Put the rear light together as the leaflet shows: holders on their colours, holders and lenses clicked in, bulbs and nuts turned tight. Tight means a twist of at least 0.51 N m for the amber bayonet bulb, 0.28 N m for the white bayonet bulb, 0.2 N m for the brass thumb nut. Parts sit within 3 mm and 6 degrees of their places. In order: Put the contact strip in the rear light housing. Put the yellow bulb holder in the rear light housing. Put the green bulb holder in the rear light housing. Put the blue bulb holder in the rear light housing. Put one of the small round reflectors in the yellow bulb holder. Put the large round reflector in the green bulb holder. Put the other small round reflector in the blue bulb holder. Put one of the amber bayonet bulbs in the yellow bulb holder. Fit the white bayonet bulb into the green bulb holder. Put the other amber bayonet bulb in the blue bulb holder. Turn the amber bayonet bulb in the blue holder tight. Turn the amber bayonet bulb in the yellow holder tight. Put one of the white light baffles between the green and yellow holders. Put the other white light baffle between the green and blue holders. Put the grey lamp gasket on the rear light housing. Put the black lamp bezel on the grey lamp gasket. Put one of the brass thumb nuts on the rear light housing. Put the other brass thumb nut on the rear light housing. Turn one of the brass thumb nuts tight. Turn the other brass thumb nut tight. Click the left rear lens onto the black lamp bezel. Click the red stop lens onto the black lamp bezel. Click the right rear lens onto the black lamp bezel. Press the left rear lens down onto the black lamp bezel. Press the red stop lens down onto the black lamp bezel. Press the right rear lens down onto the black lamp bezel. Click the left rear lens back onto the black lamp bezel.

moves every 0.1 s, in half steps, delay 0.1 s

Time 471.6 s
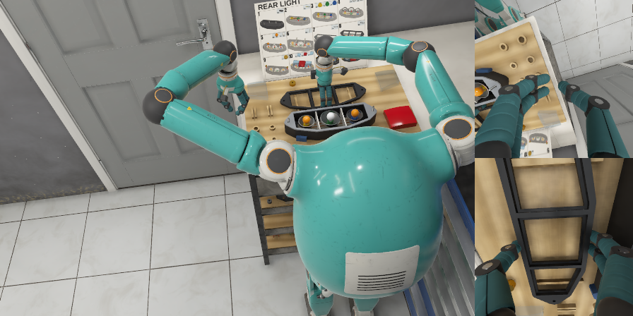C552 R547794546500600500506500400100t500442646i512558647m488558647e610725510 L467760509500600500404500529013t500515646i512486647m488485647e429689447

R500494500t500528499i500479501m500480501
R500488500
R500478500t500526499i500480501m500481501
R500468500t500525500
R500454500t500524500i500481501m500482501
R501442493
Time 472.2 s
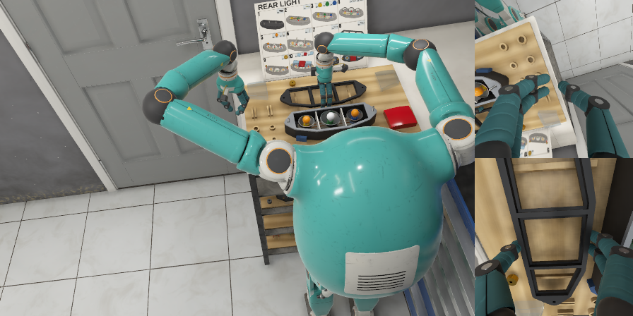C552 R547789546500600500506500400100t500442646i512559647m488559647e611723510 L467760509500600500404500529013t500515646i512486647m488485647e429689447

R503442465e520460497
R503450435e534458496
R506460412t500523500i500482501m500483501e538464494
R507470402e538474494
R505470401e532474492
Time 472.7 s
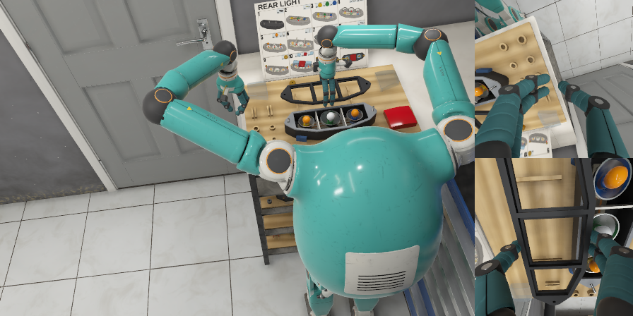C552 R548776534500600500506500400100t500442646i512559647m488559647e617713509 L467760509500600500404500529013t500515646i512486647m488485647e429689447

R507480405499500501500t500522500e522478494
R505492428
R503508453
R501510479
R500504494
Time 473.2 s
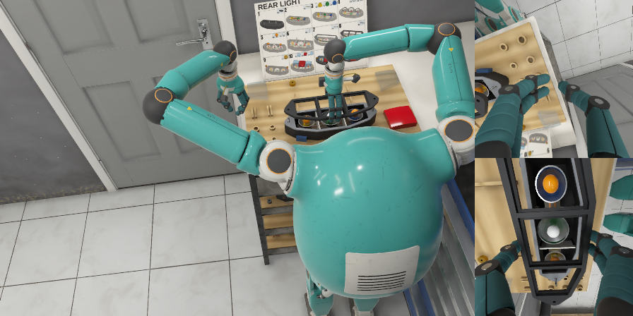C552 R549772512499600501506501400100t500442646i512559647m488559647e623709508 L467760509500600500404500529013t500515646i512486647m488485647e429689447

hold
hold
hold
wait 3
R499508501500500497500
R496516502501500496500
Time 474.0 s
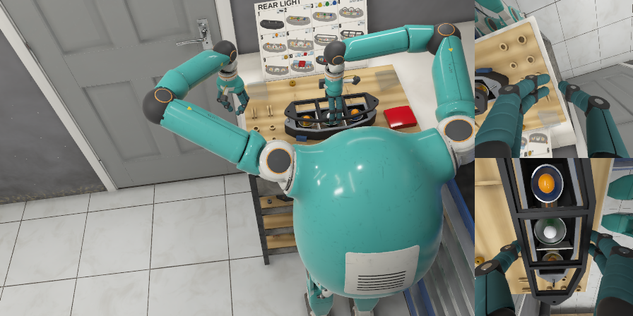C552 R549773512499600500506500400100t500442646i512559647m488559647e623709508 L467760509500600500404500529013t500515646i512486647m488485647e429689447

R496518502501500496500
R499516501
R500510500
hold
hold
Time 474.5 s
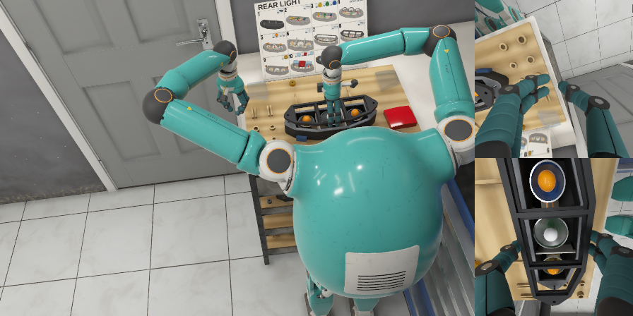C552 R549777512502600500506500400100t500442646i512559647m488559647e621711508 L467760509500600500404500529013t500515646i512486647m488485647e429689447

hold
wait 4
R501504501500502500500
R503506500
R503506500
R500504500
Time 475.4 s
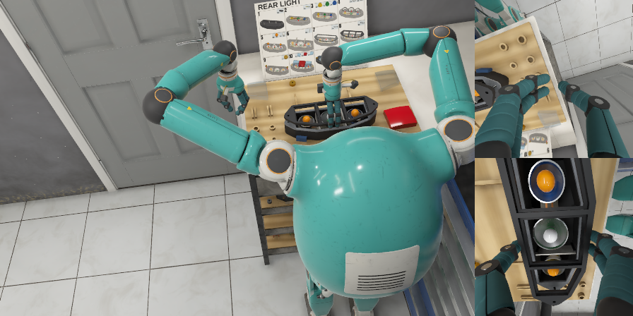C552 R549778512502600500505500400100t500442646i512559647m488559647e621711508 L467760509500600500404500529013t500515646i512486647m488485647e429689447

R500502500
hold
R499500501
hold
R499500499
hold
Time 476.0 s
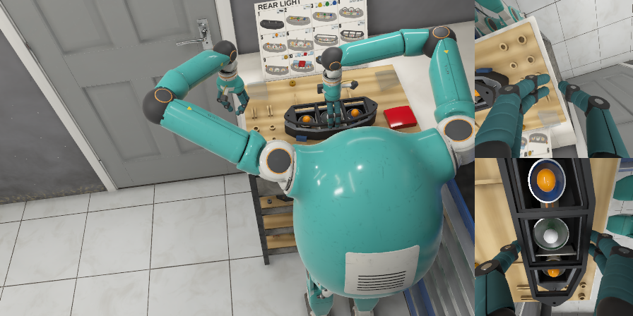C552 R549778512502600500505500400100t500442646i512559647m488559647e621712509 L467760509500600500404500529013t500515646i512486647m488485647e429689447

R501498499
hold
hold
R500500500
R499504501
R500506500
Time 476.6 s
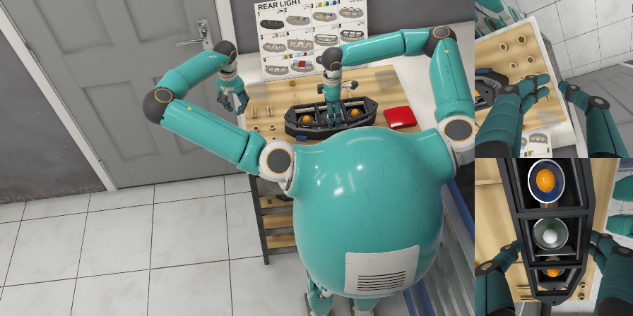C552 R549778512502600500505500400100t500442646i512559647m488559647e621712509 L467760509500600500404500529013t500515646i512486647m488485647e429689447

R500504500
hold
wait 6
R500504500
R500510500
R500512500
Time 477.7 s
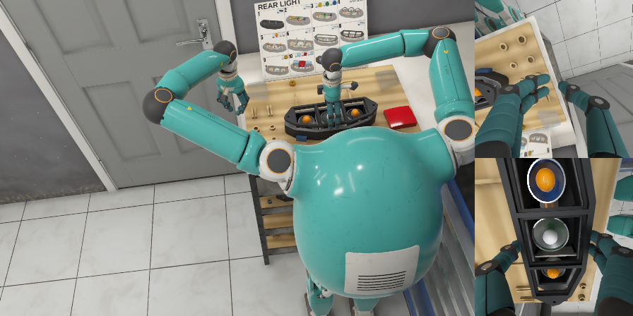C552 R549779512502600500506500400100t500442646i512559647m488559647e621712509 L467760509500600500404500529013t500515646i512486647m488485647e429689447

R500512500
R500512500
R500512500
hold
hold
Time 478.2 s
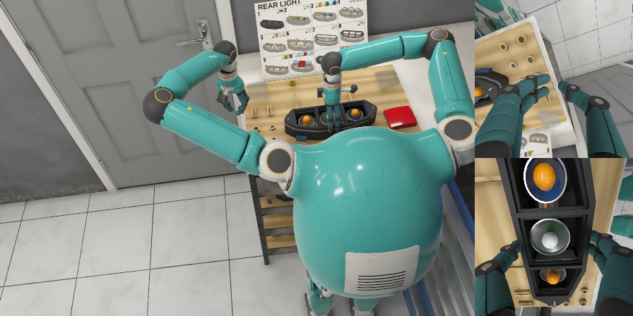C552 R549783512502600500506500400100t500442646i512559647m488559647e621715509 L467760509500600500404500529013t500515646i512486647m488485647e429689447

hold
Rt500511501i500491501m500491501
Rt500501500i500500501m500500501
Rt500499500i500502500m500501500
Rt500497500i500502500m500502500
R500500500t500496500i500503500m500503500
Rt500493500i500505500m500506500
hold
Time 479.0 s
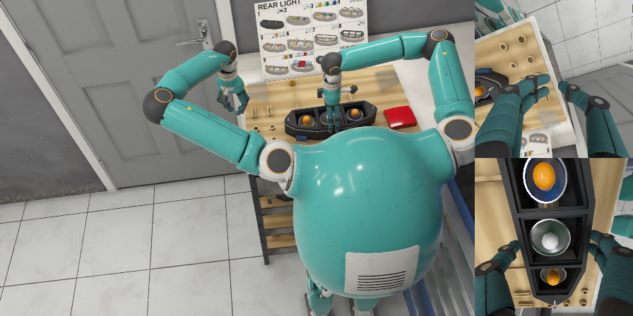C552 R549783512502600500505500400109t500437646i512563647m488563647e621715509 L467760509500600500404500529013t500515646i512486647m488485647e429689447

Rt500497500i500502500m500502500
hold
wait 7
R500494500
R500484500
R500472500
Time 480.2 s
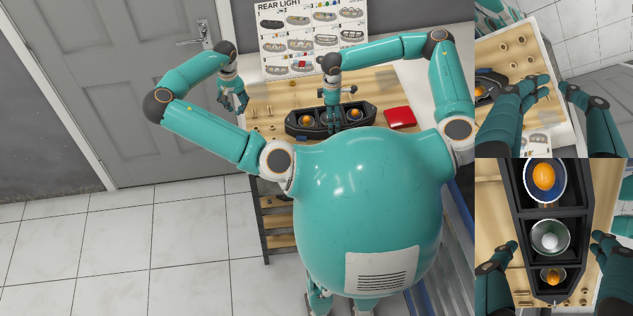C552 R549783512502600500505500400116t500433646i512566647m488566647e621714509 L467760509500600500404500529013t500515646i512486647m488485647e429689447

R500466500
R500468500
R500470500e501478496
R500478500499500501500
hold
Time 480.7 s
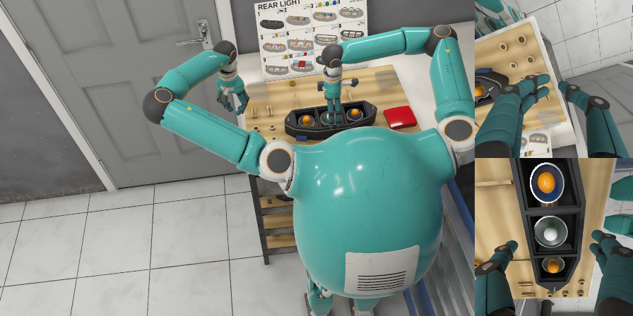C552 R549774512502600500505500400116t500433646i512566647m488566647e621710508 L467760509500600500404500529013t500515646i512486647m488485647e429689447

hold
R500500500
hold
hold
R513500495t500508500i500493500m500493500
R525502491500498500500t500512500i500489500m500490500
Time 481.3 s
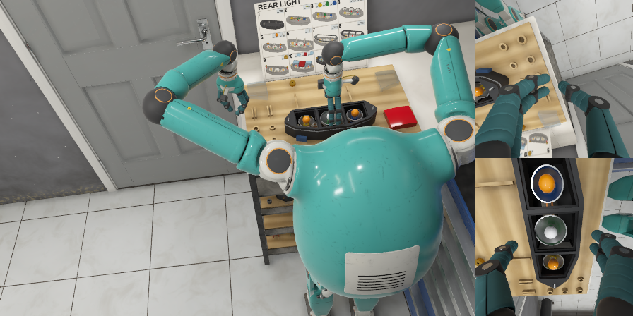C552 R549773512501600500505500400116t500433646i512566647m488566647e622709508 L467760509500600500404500529013t500515646i512486647m488485647e429689447

R534502488500496500500i500489499m500490499
R539502485t500507499i500490499m500490499
R546504480500496500500t500504500i500489500m500489500
R552504477500496500500t500504500i500488500m500488500
R556504478500496500500t500506500i500487500m500488500
